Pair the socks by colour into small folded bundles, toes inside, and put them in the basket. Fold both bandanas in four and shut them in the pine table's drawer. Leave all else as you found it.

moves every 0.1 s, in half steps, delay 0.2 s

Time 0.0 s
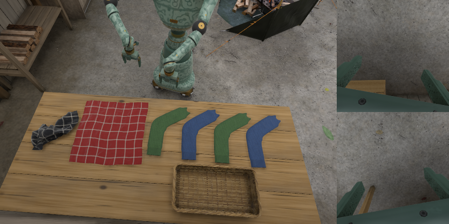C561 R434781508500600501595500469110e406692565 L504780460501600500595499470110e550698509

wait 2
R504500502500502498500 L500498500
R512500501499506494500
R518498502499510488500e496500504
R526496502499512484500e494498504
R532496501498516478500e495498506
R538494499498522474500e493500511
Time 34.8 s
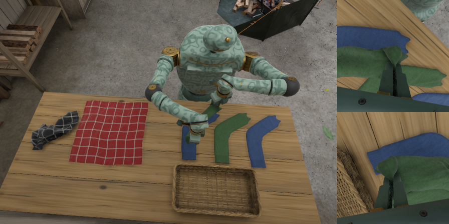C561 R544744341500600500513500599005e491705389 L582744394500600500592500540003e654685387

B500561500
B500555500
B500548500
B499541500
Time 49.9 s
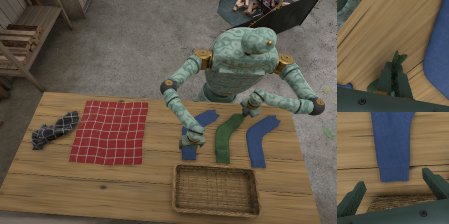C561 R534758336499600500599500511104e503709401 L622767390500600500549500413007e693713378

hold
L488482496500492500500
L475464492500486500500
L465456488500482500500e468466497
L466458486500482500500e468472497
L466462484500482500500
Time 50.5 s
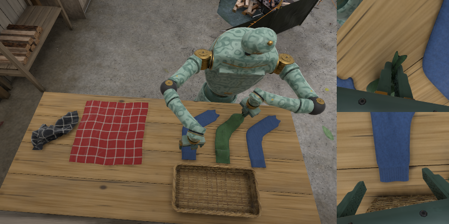C561 R534758336499600500599500511104e503709401 L619763389500600500553500415007e691710377

L466468482500482502500
L467472480500482502500
L467476480500482500500
L465482478502478498500
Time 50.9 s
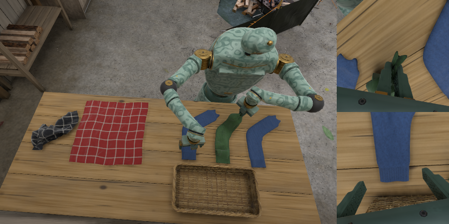C561 R534758336499600500599500511104e503709401 L612755385500600501564500423007e684703377

L462486475505474497500
L460486473507474495500
L460486473507474495500
L461488469507474495500
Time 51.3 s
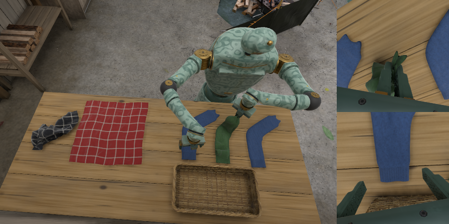C561 R534758336499600500599501511104e503709401 L604751379502600503577501436007e674697378

L461490467507474495500
L467494466507474495500
L474496463507474497500
L480500460504478499500
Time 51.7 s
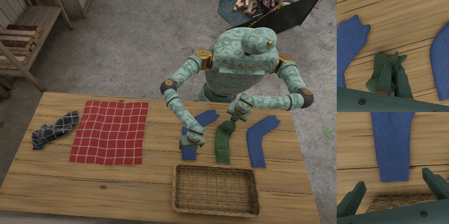C561 R534758336499600500599501511104e503709401 L596749373505599509586500450007e665695379

L484506461502484498500
L484516461502486498500
L485522459502486500500
L485526459500484500500
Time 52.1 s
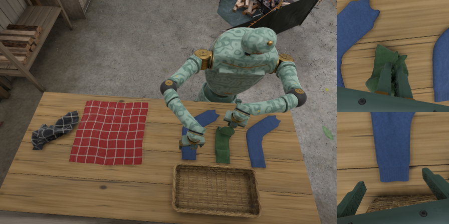C561 R534758336499600500599501511104e503709401 L591749364505599514593500464007e657696380

L487528459500486500500
L488530463500486500500
L490532466500486500500
L489530470496490501500e467538505
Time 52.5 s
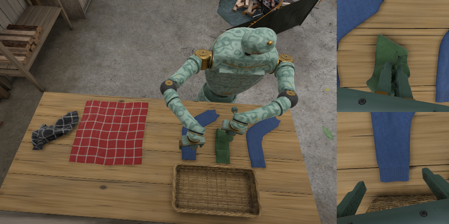C561 R534758336499600500599500511104e503709401 L588754355504599516596500474007e650701381

L491528470494494501500e472540508
L493530470491496503500e477534506
L495532471489496502500e481528505
L496534475489496502500e483524503
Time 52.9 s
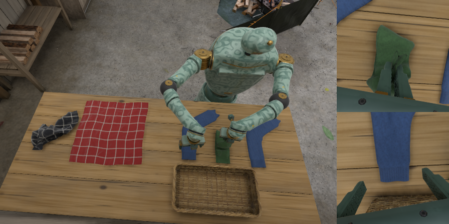C561 R534758336500600500599500511104e503708401 L586761347503599515598500481007e643709382

L498536475490496500500e485522506
L498536477490496500500
L499534480491496503500
L500520490
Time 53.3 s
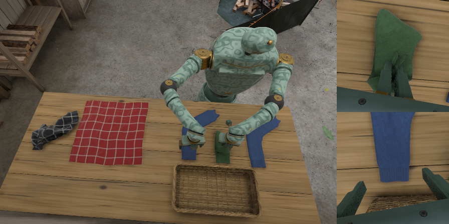C561 R534758336500600500599500511104e503709401 L585769341502600508599499484007e640714383

L502506498
hold
hold
hold
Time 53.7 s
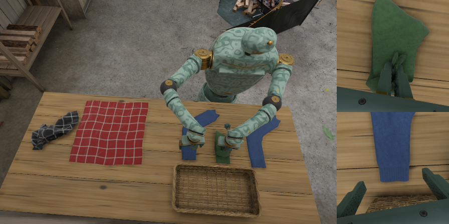C561 R534758336500600500599500511104e503709401 L585773339501600506599500485007e640715383

hold
hold
L503496505
hold
L501498504
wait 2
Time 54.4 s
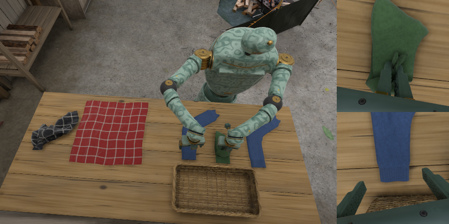C561 R534758336500600500599500511104e503709401 L585772339501600506599500485007e641715383

L502504511496500499500
L503510519
L505512519496498501500
L503510519496498501500
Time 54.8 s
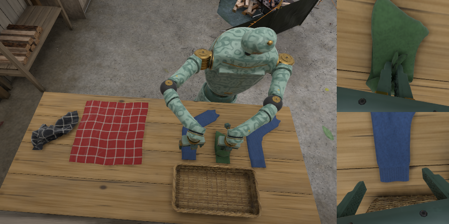C561 R534758336500600500599500511104e503709401 L585773340501600505599500485007e642715382

L504508515494500501500
L502504511496500501508
hold
L502500502
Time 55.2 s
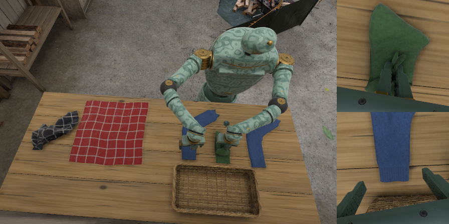C561 R534758336500600500599500511104e503709401 L585776343500600500599500485007e648715380

hold
hold
L502498502498500500500
hold
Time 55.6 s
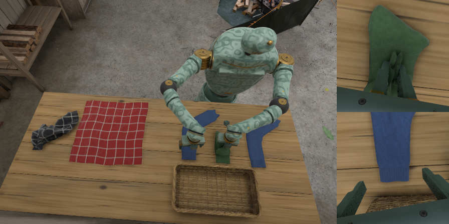C561 R534758336500600500599500511104e503709401 L585776344500600501599500485015e648715380

hold
hold
hold
hold
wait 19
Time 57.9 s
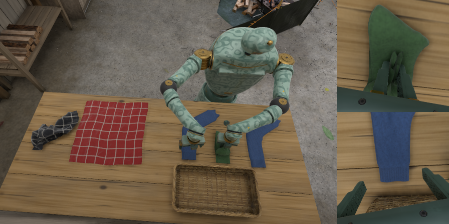C561 R534758336500600500599500511104e503709401 L585776344500600500599500485015e649715379

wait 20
L500500502500500500515
hold
hold
L502498502
hold
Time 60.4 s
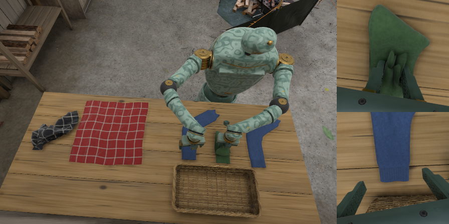C561 R534758336500600500599500511104e503709401 L585776343500600500599500485030e648715380

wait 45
L502498502500500500515
hold
hold
hold
hold
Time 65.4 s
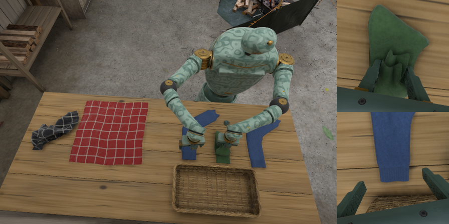C561 R534758336500600500599500511104e503709401 L585776343500600500599500485045e649715380

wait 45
L502498502500500500515
hold
hold
hold
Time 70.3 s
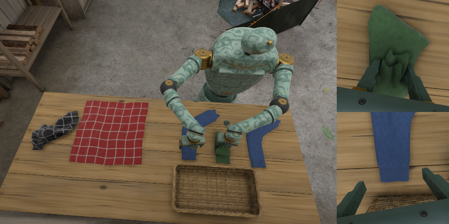C561 R534758336500600500599500511104e503709401 L585776343500600500599500485060e649715380

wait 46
L499498504500500500503
L501488504
L505474507500500500503
L511458510
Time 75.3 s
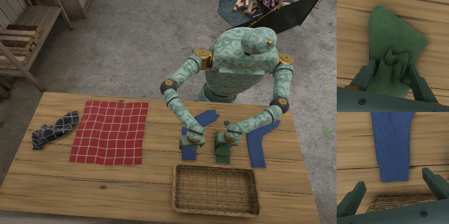C561 R534758336500600500599500511104e503709401 L585775344500600500599500485063e649715380

L512446514500500500503
L516444515
L518450515
L524460516500496500500
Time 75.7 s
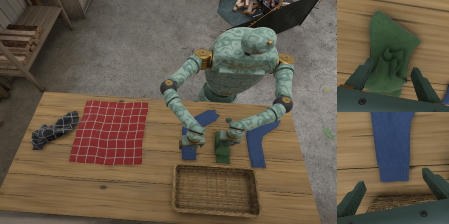C561 R534758336500600500599500511104e503709401 L587766345500600500599500485069e653708379

L530464517500490500500
L537470520500488500500
L545472522500488500500
L557472524500488500500
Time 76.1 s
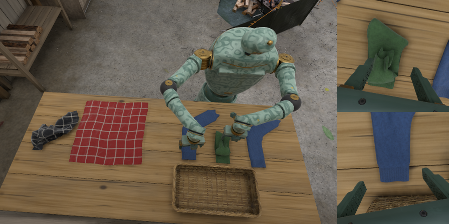C561 R534758336500600500599500511104e503709401 L592758348500600499599500490069e661702378

L565474525502488498500
L574474529502488498500
L580478530502488500500
L588480531500488500500
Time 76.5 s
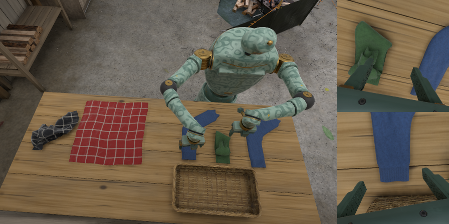C561 R534758336500600500599500511104e503709401 L603753352500600499600500497069e671698378

L596482532500488498500
L602486535502488498500
L598490535502488500500
L563494523
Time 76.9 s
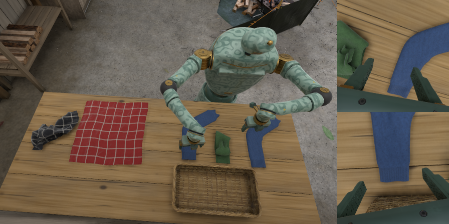C561 R534758336500600500599500511104e503709401 L620749358500600499600500506069e690693381

hold
L502500500
L500500500
R506498501498500500500
